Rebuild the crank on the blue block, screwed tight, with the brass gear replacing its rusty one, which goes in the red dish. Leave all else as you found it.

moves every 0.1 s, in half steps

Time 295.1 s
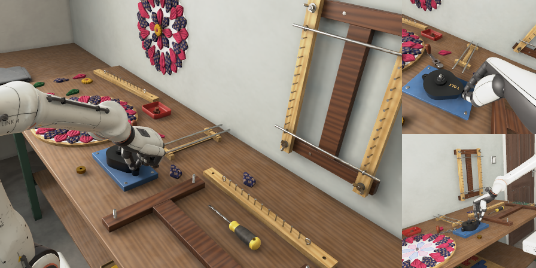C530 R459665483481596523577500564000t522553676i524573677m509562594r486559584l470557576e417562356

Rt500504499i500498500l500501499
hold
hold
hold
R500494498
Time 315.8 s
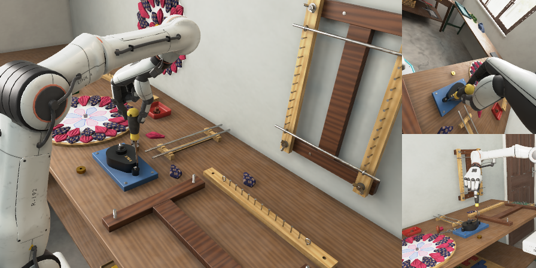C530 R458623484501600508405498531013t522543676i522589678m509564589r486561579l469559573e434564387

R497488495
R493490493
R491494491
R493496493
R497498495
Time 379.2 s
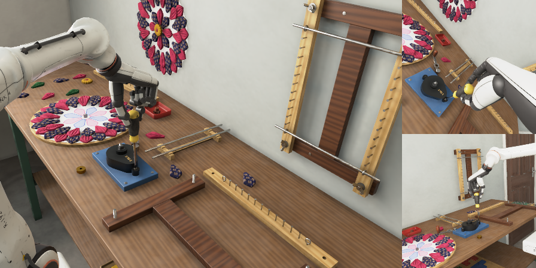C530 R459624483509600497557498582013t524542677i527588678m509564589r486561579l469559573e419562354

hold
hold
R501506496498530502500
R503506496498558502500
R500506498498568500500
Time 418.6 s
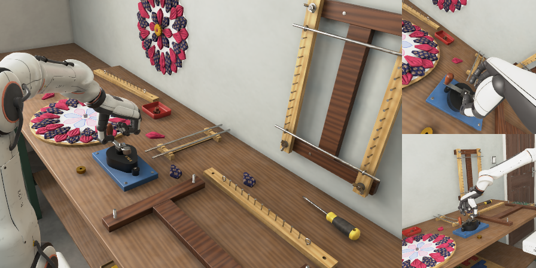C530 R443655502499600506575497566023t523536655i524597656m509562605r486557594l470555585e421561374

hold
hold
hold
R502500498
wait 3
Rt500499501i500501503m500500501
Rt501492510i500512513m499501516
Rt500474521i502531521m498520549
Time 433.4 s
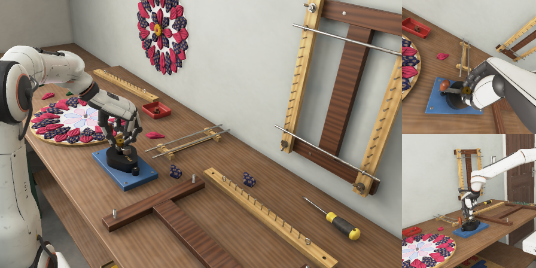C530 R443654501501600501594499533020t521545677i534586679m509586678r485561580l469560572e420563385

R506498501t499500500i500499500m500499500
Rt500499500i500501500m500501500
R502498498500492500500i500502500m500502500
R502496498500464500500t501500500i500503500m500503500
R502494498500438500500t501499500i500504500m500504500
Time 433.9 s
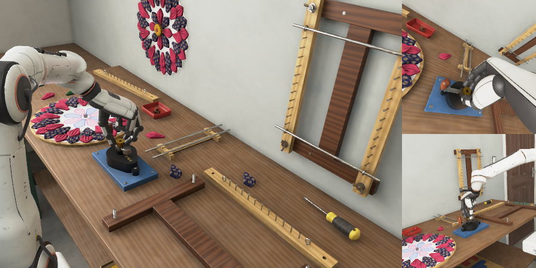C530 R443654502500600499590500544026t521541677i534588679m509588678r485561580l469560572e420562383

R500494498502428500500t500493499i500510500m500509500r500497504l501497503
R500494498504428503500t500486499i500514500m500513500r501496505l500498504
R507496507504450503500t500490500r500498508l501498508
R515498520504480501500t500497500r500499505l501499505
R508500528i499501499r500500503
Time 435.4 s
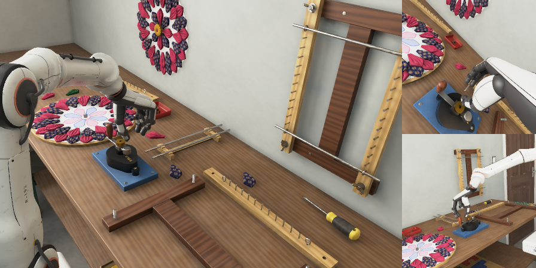C530 R452654511500600500558500581041t521541675i533602678m509602678r486557593l469555585e423562381

R513488468t495492501
R499488465t499492501
R479492464t503496500
R469504477t504498500
R470510497t503499500
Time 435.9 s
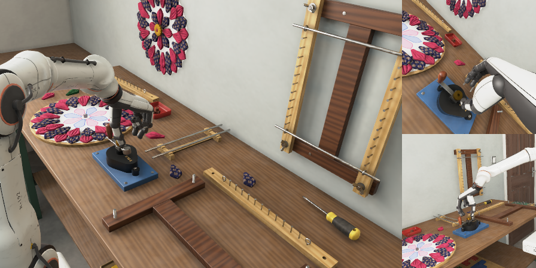C530 R449652503500600501558499581050t520531676i533602678m509602678r486557593l469555585e422561373

R476510515
R476504523
R483500530t504503500
R493500533t505506500
R507500531t505510500
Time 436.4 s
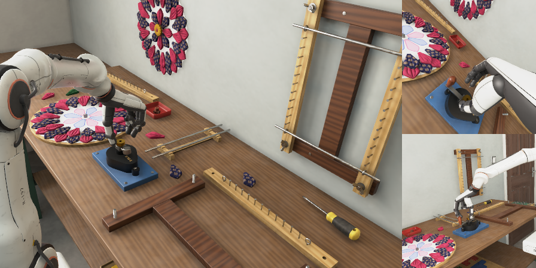C530 R444654509500600500558500581058t522523677i533602678m509602678r486557593l469555585e422562379

R522500526t502512499
R532498515t499511499
R536498501t495509499
R533498485t492506499
R529498472t489501499
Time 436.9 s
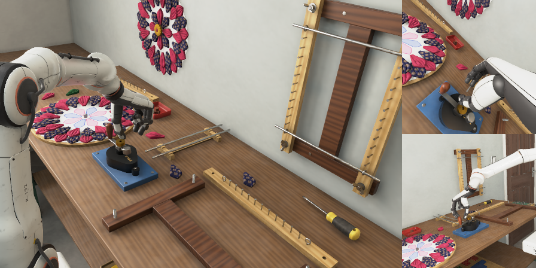C530 R450654512500600500558500581042t527540676i533602678m509602678r486557593l469555585e423562383

R521492469t490496500
R515486468t493492501
R499486465t495489502
R479492464t502494501
R469504477
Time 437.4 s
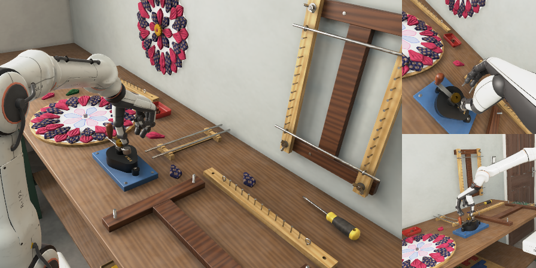C530 R452652505500600501558500581049t517533676i533602678m509602678r486557593l469555585e422561374

R472510500t503499500
R476510515t502500500
R476506523
R483502530t504503500
R493502533t505506500
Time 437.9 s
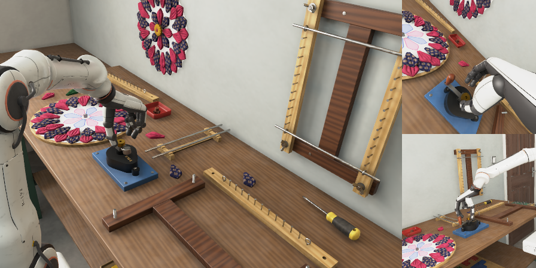C530 R444654507500600500558500581057t519524677i533602678m509602678r486557593l469555585e422562378

R507500531t504509499
R522498526t501511499
R524498516t499511498
Rt496509499
Rt494506499
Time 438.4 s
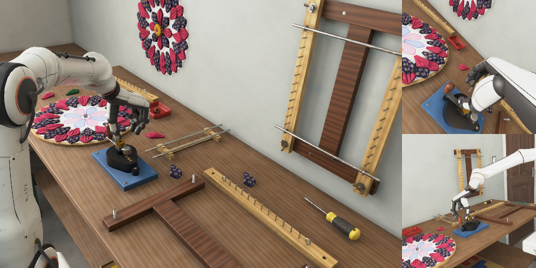C530 R446654513500600500558500581048t528533676i533602678m509602678r486557593l469555585e423562383

Rt492504499
Rt491501499
R511498496t491499500
R523498493t491497500
R530498486t490495500
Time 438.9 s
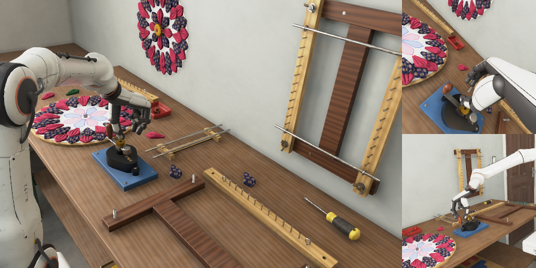C530 R448654513500600501558500581042t525539675i533602678m509602678r486557593l469555585e423562383

R526498476t490492501
R519494468t493490501
R517488466t495488502
R505484464t499487502
R485490465t504497501
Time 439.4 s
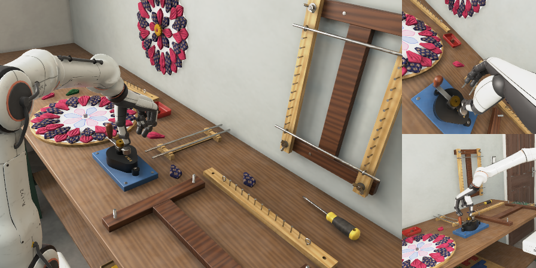C530 R453652506500600501558500581053t515528677i533602678m509602678r486557593l469555585e423561377

R472500473t506502500
R471510492
R474512510
R475508520t501501500
R480502527t503503500
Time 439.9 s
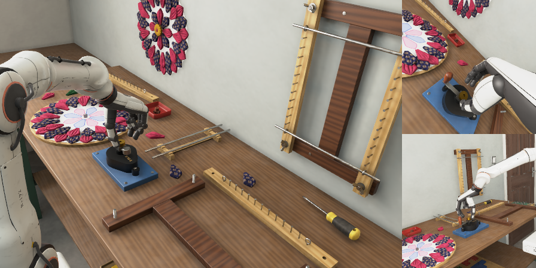C530 R446654504500600500558500581054t519527677i533602678m509602678r486557593l469555585e422561376

R491500533t504506499
R503500533t504508499
R518500529t502511499
R530498519t499511499
R538496506t497510499
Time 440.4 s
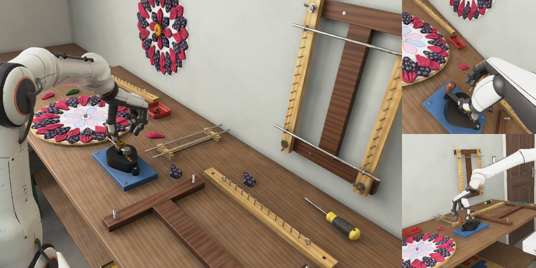C530 R446654513500600500558500581051t528530677i533602678m509602678r486557593l469555585e423562383

R536498489t493507499
R532498477t489505499
R523494469t487498499
R517486466t491493500
R505482466t494490501
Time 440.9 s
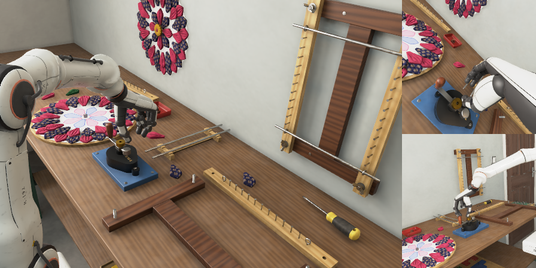C530 R453653508500600500558500581043t518538675i533602678m509602678r486557593l469555585e423562378

R487488466t501493501
R472502473t504496501
R471512494
R474514510
R477508521
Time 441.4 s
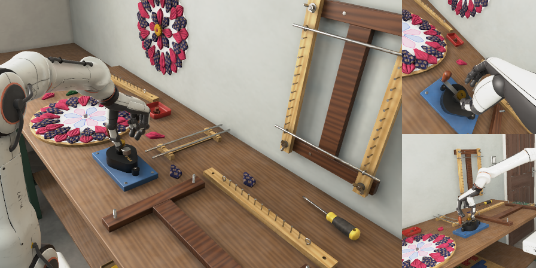C530 R447654504500600500558500582052t518529676i533602678m509602678r486557593l469555585e422561375

R480502527t503502500
R489500533t507505500
R503500535t506509500
R518500529t504512499
R530498519t500512499
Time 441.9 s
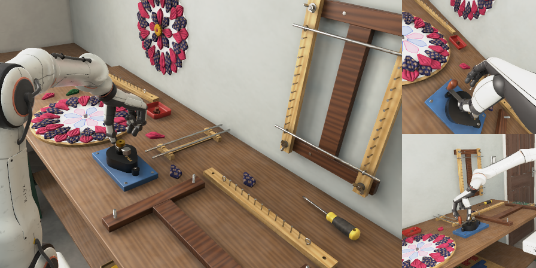C530 R445655512500600500558500581055t527526677i533602678m509602678r486557593l469555585e422562382

R538496504t497511499
R534498489t494506499
R530500476t490502499
R527496470t485501500
R528486464t483498501
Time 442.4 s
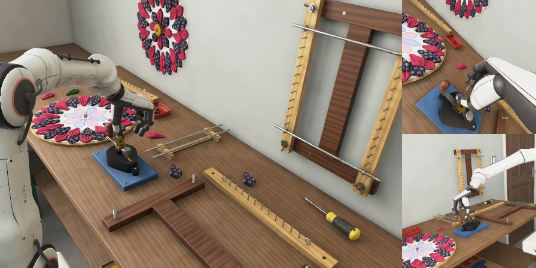C530 R450654511499600501559500581043t541539675i533602678m509602678r486557593l469555585e423562381

R518480460t475495501
R501480454t470490501
R482496459t469485501
R471514490t492492500
R472516512t505498501
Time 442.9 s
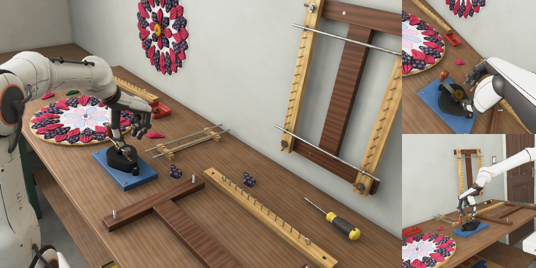C530 R449653503500600501559499581051t511530676i533602678m509602678r486557593l469555585e422561373

R474510522t510501501
R477502519t508501500
R478496511t508505500
R483492504t508508499
hold
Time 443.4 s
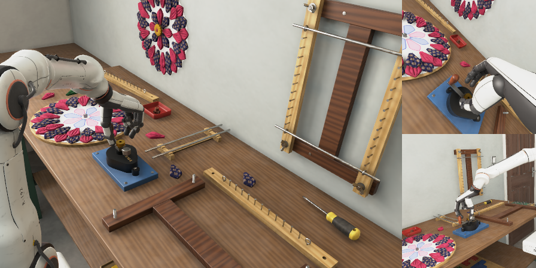C530 R442654507500600500558500581051t523531677i533602678m509602678r486557593l469555585e422561377

R498498498t499501500
hold
Rt498499500
R501498492500492500500t499503500i500496500m500495500
R503500482500474500500t499504500
R506500475500460500500t500504500m500495500
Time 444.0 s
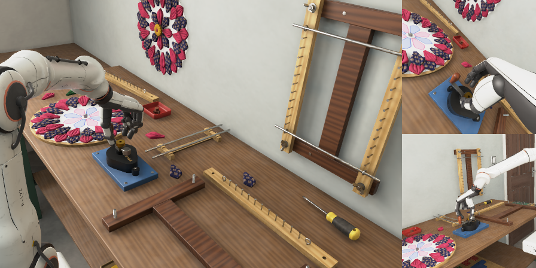C530 R442654506500600500554500584046t522533676i533600678m509599678r486557593l469555585e422561375

R508500473500454500500t500504500i500497500m500497500
R505500481502456500500t500498500i500497500
R503500492502458502500t500501500i500501500
R502500498502460502500t500506499i500499500m500497499r500500498l501501498
R502500500502462502500t500503500m501500500r500500501l501500500
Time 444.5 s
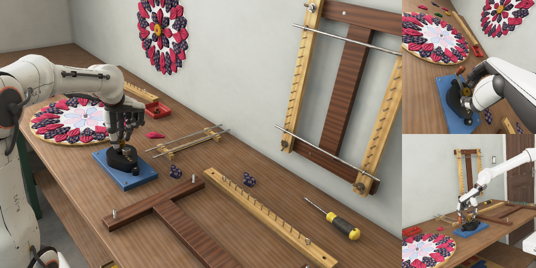C530 R443655502500600500512500599038t522537676i533597678m509595678r486557593l470556584e422561371

R502500498502474500500t500503499i500498500m500498499r500500499l501500500
R502500498t500499501i500500501m500501501r500500501l500500501
Rt500502500i501500500m500499500
Rt500508498i500497499m500497499r500500497l500501497
Rt500499500i500499500m500501500r500500501l500500501
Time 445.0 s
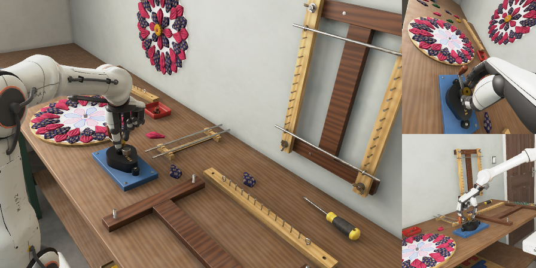C530 R443655502500600500500500600033t522540676i534595678m509593677r486557593l470556583e423561372

Rr500500501l500499501
Ri500500501m500499501
Ri500495500m500496500
Ri500494500m500495500
R500498498i500494500m500495500
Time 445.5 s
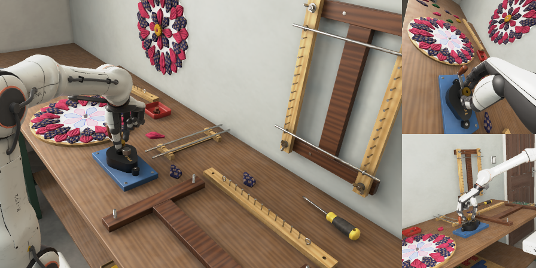C530 R443655502500600500501499600032t522538677i534591678m509591678r486557594l469555585e423561372

Ri500494500m500495500
Ri500494500m500495500
Ri500494500m500495500
Ri500494500m500495500
Rt500501500i500498500m500499500
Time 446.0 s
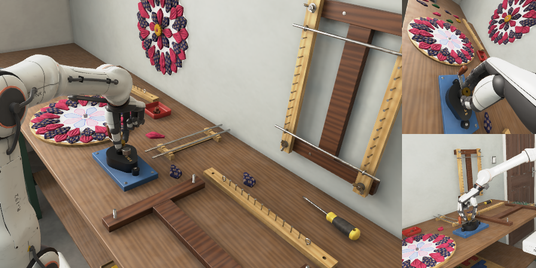C530 R443655502500600501501499600024t521538677i534582679m509583679r486557594l469555585e423561372

Rt501517496i498492496m499493496r500500498l501501499
Rt503535489i497484493m499485492r500500496l501501496
Rt505547480i495476489m499478488r500500496
Rt505546481i495477490r500500496l501501496
Rt504546481i495476490m498477489r500500496l501501496
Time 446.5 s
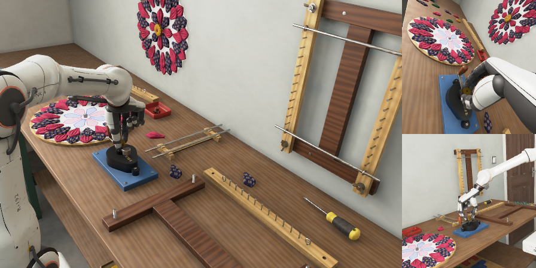C530 R443655502500600501501499600019t523542676i533581678m511582677r486557588l470557579e423561372

Rr500501496
Rr500501496l500501497
R500498498500502500500m495477488r499501496l500501497
R501498496498514502500
R501498496498530500500r499501497l500501497
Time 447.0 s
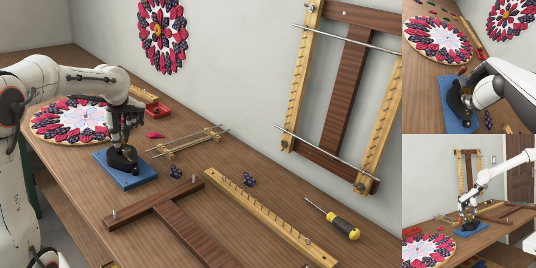C530 R443655502499600500509500600018t522543676i534580678m509583678r486558582l470558575e423561372

R503498494500540500500
R503498494500542500500
R503500494498542500500m499475487r500502498l500501499
R503498496498536498500
hold
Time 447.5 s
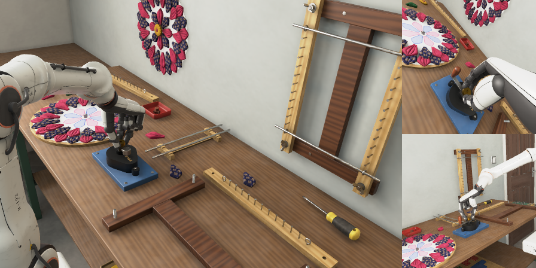C530 R443655502500600500542500591017t516544675i534579677m511584678r486560579l469560572e422561371

Rt511544481m496474486r500501499
R501498496500502500500
Rt513544481m500476487
Rm506481491
hold
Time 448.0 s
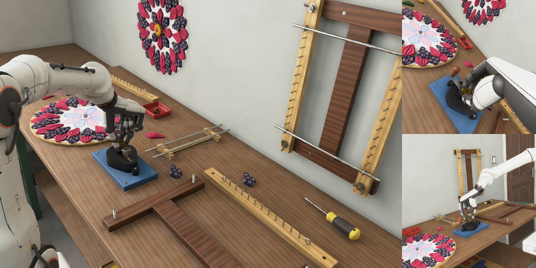C530 R444655502500600501543499590017t519543676i535581678m511581677r486561579l469560572e422561371

R496498497498510500500i493475489m496478488
R496500497498530500500
R499500496498546500500
R503498494498552500500
R505498495498542500500t515544481i497473488m503479489
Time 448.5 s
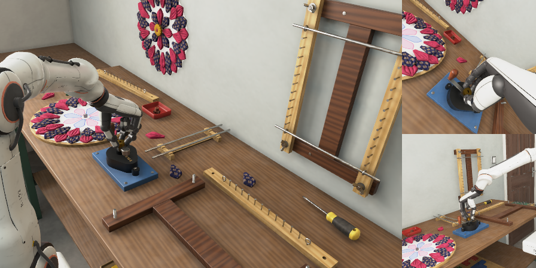C530 R443655502500600501569499572015t513545675i532580678m504582677r486561579l469560572e421561374

R505498495498524500500
hold
hold
Rt509542481i489480491m503484491
hold
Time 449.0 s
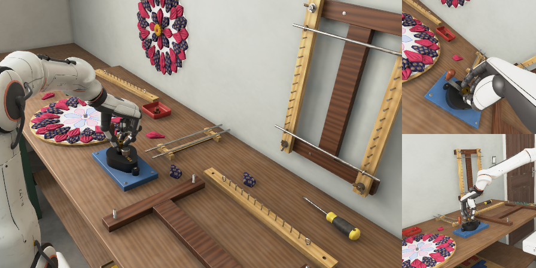C530 R443655501500600500574500567012t517547674i539582678m506578676r486561579l469560572e421561375

hold
R495498505500498500500t508538485i493476490m500485492r500500501l501499501
R495498505500496500500t506522493i496488494m500497497r500499502l501500503
Rt504502500i498503498m500512501r500498507l502496507
R495496505500496500500t503492502i499509499m501518503r500497512l501497510
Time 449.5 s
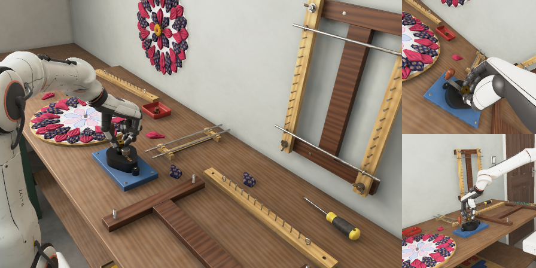C530 R444655501500600500573500568020t518545675i534588678m508584675r486558585l470557578e421561375

Rt504491502i499509500m501518504
R498498502500492500500t504493502r500499506l500499505
R500500498500474502500t501497500i499502500m500502500r500500503
R500498498502458502500t500501500m500498500
R500498498502450500500
